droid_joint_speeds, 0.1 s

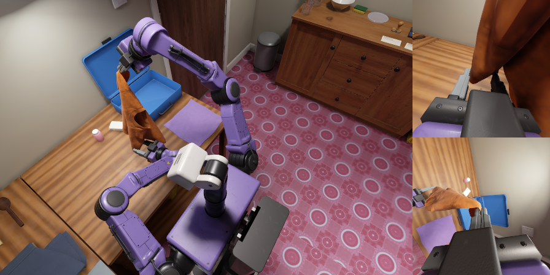R joints 144 26 95 59 -39 -122 -11, 525 -163 573, 70 14 -70, 72 -4 70, 3. L joints 113 -7 65 99 -104 -117 160, 538 -91 145, 97 11 -20, 12 -99 -1, 48. Torso joints 606. Base. Camera -74 196 1085, 33 -45 -83, -83 -56 -3

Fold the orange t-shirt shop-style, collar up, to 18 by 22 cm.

[0.00, 0.01, 0.00, 0.00, 0.00, 0.00, 0.00, 0.95, 0.00, -0.03, 0.02, -0.03, 0.04, -0.02, -0.02, 0.52, 0.000, 0.000, 0.000, 0.00]
